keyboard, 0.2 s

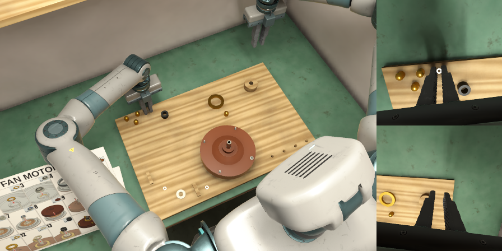R 227 951 822, 0 100 0, 95 0 33, 19. L -183 1101 632, 0 100 0, 89 0 45, 11. Base. Camera 1128, -2 89 45, 100 3 0

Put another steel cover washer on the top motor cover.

L> x2
